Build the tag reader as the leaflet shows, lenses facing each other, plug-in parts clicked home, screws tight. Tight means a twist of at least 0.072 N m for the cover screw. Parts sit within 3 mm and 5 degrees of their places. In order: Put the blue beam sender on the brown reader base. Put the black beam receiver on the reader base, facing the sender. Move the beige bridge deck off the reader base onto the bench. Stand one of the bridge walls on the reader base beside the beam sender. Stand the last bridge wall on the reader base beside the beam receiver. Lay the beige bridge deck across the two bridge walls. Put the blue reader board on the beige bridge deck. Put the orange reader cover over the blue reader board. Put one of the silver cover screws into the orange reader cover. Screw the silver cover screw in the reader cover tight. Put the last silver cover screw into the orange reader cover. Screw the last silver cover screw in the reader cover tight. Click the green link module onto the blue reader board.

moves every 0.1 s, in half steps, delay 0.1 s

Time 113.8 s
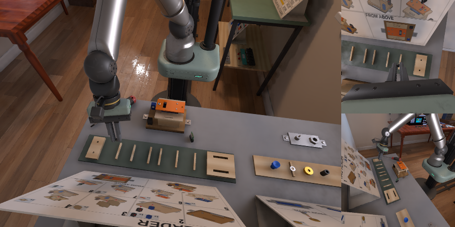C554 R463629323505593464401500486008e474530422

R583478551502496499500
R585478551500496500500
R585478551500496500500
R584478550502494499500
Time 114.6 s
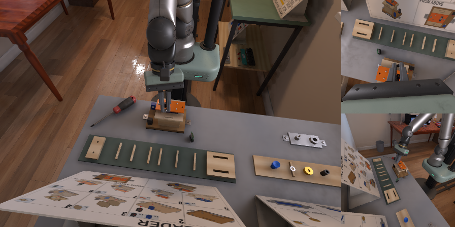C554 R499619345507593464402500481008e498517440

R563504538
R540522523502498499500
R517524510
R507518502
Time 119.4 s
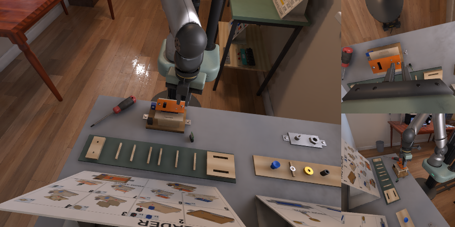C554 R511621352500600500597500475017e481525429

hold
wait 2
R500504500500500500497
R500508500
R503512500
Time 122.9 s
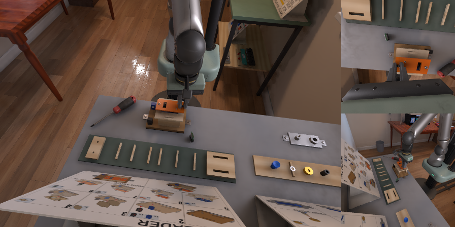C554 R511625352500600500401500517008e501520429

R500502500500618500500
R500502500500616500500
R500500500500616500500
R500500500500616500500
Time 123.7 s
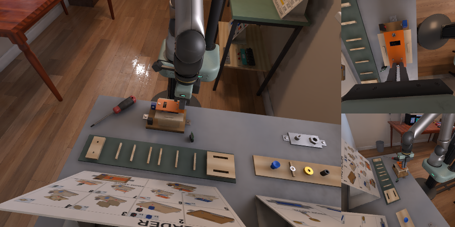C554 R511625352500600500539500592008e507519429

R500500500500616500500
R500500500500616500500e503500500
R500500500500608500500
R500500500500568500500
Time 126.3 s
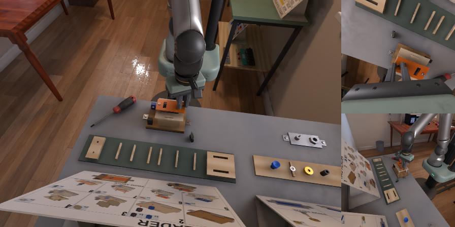C554 R511625352500600500416500446014e499520429

R500500500500382500500
R500500500498384501500
R500500500498384501500
R500500500500384500500
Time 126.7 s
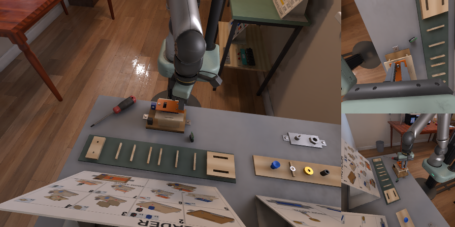C554 R511625352500600500479500402014e495521429

R500500500500384500500e466508495
R500500500500384500500
R500500500500384500500
R500500500500384500500
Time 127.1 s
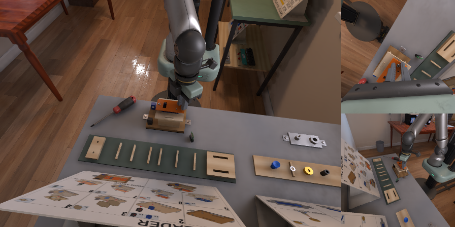C554 R511625352500600500563500423014e488522428

R500500500500392500500
R500500500500434500500
R500500500500486500486
R500500500500548500500
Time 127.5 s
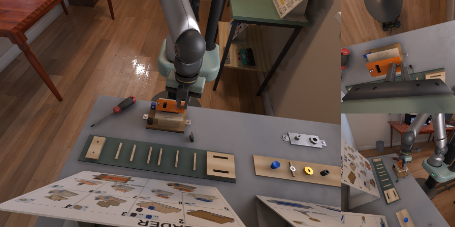C554 R511625352500600500597500474014e481525427

R500500500500594500500
R500500500500614500500
R500500500500616500500
R500500500500616500500
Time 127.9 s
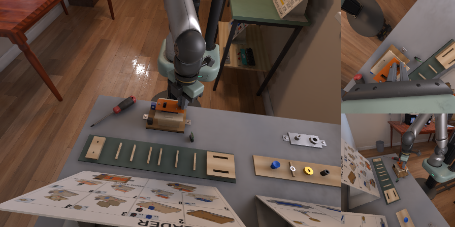C554 R511625352500600500557500418008e488523428

R500500500500616500500
R500500500500616500500
R500500500500616500500
R500500500500616500500e516498501
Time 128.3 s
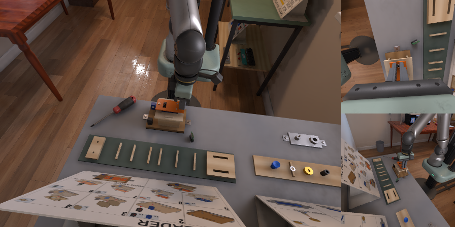C554 R511625352500600500471500404008e495521429

R500500500500616500500
R500500500500616500500
R500500500500616500500
R500500500500616500500
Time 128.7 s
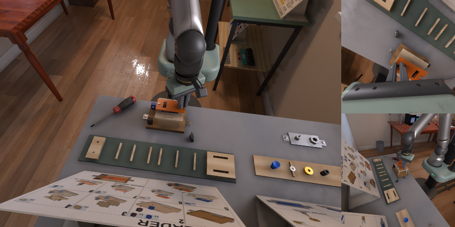C554 R511625352500600500407500462008e499520429

R500500500500616500500
R500500500500616500500
R500500500500616500500
R500500500500616500500
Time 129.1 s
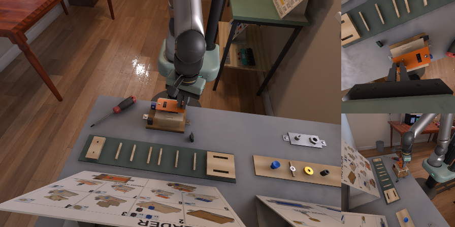C554 R511625352500600500413500549008e503520429

R500500500500616500500
R500500500500616500500
R500500500500616500500
R500500500500618500500
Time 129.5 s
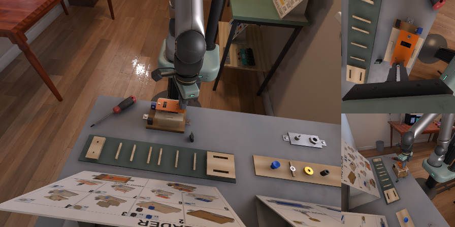C554 R511625352500600500484500599008e506519429

R500500500500616500500e503500500
R500500500500616500500
R500500500500616500500
R502500499500616500500
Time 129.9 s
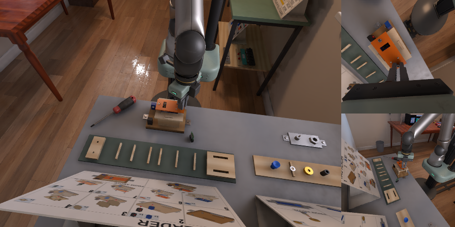C554 R511625352500600500575500566008e508519429

R500500500500608500500
R500500500500566500500
R500500500500522500500
hold
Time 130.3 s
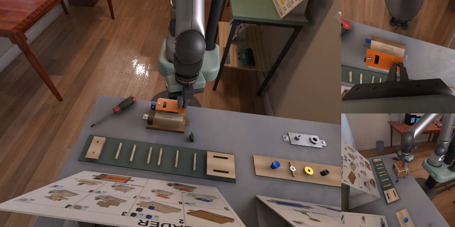C554 R511625352500600500598500521008e509519429

hold
R500500500500450500510
R500500500500400500506
R500500500500386500500
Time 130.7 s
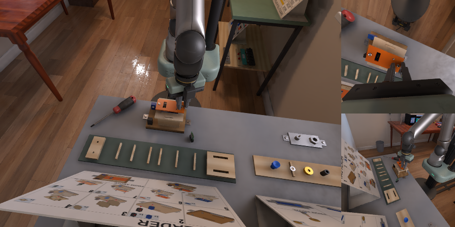C554 R511625352500600500589500545018e509519429

R500500500500384500500
R500500500500384500500
R500500500500384500500
R500500500500384500500
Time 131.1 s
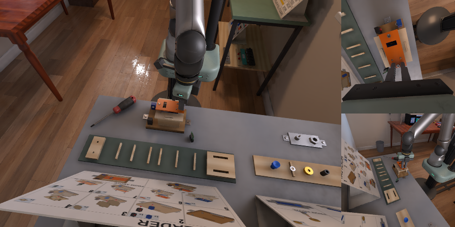C554 R511625352500600500521500598014e507519429

R500500500500384500500e483500500
R500500500500384500500
R498500501502384499500
R501500502502382499500
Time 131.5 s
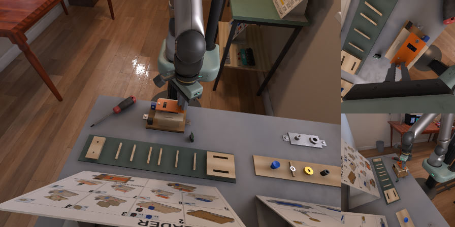C554 R511625352500600500437500577014e504519429

R500500500500384500500
R500500500500384500500
R500500500500384500500
R500500500500384500500
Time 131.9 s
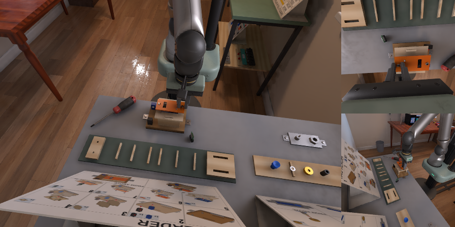C554 R511625352500600500400500498014e501520429

R500500500500384500500e477504500
R499500498500384500500
R499500498500384500500
R501500502500384500500
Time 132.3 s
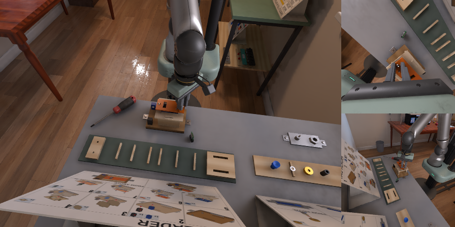C554 R511625352500600500439500421014e497521429

R498500501500384500500
R500500500500384500500
R500500500500384500500
R500500500500384500500e465510496
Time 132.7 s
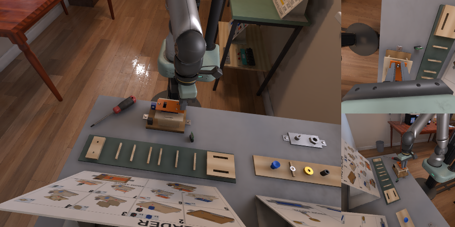C554 R511625352500600500524500403014e493521428

R500500500500384500500
R500500500500384500500
R500500500500392500500
R500500500499434498500
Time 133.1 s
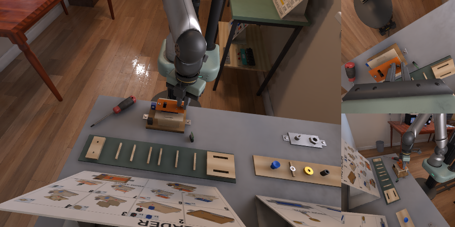C554 R511625352500600500590500457014e485524427

R500500500500486500486
R500502500500548500500
R500502500500596500500
R500502500500614500500
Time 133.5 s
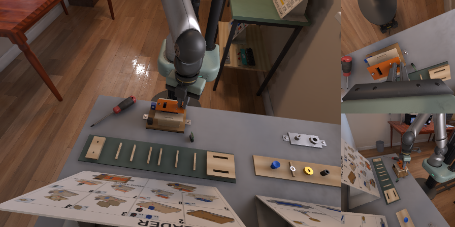C554 R511625352500600500587500451008e484524427

R500500500500616500500
R500500500500618500500
R500502500500616500500
R500500500500616500500
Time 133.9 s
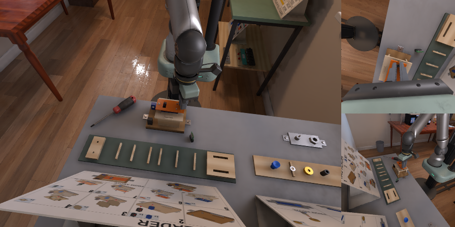C554 R511625352500600500505500400008e494521429

R500500500500616500500
R500500500500616500500
R500500500500616500500e512498499
R500500500500616500500
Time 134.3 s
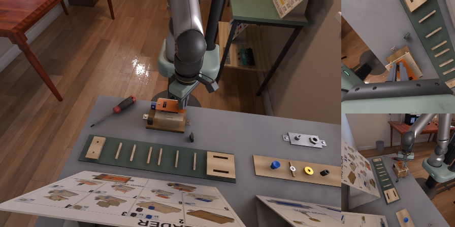C554 R511625352500600500425500434008e498520429

R500500500500616500500
R500500500500616500500
R500500500500618500500
R500500500500616500500
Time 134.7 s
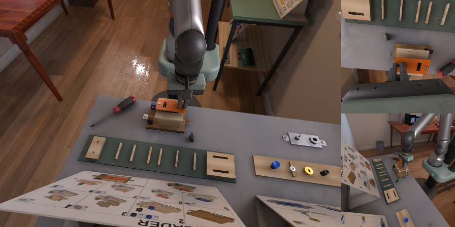C554 R511625352500600500402500517008e502520429

R500500500500616500500
R500500500500616500500
R500500500500616500500
R500500500500616500500
